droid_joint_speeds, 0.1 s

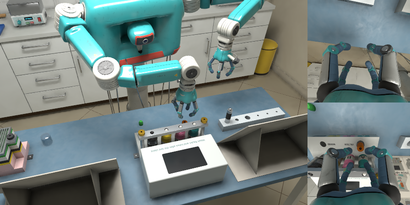R joints 71 2 -65 71 65 -94 40, 414 71 149, 0 -1 -100, 80 59 -1, 44, tips 0 -29 123, 28 0 123, 0 28 123, -28 0 123. L joints 71 87 -83 140 -97 72 24, 294 316 206, 0 0 -100, 71 -71 0, 55, tips 0 34 123, 34 0 123, 0 -34 123, -34 0 123. Torso joints 587. Base. Camera 1053 -321 838, -71 28 -65, 39 92 -2

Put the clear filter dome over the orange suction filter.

[-0.19, 0.47, 0.07, 0.83, 0.05, -0.24, 0.25, 0.54, 0.000, 0.000, 0.000, 0.000, 0.000, 0.000, 0.000, 0.000, 0.000, 0.000, 0.000, 0.000, 0.00, 0.00, 0.00, 0.00, 0.00, 0.00, 0.00, 0.57, 0.000, 0.000, 0.000, 0.000, 0.000, 0.000, 0.000, 0.000, 0.000, 0.000, 0.000, 0.000, 0.000, 0.000, 0.000, 0.00]
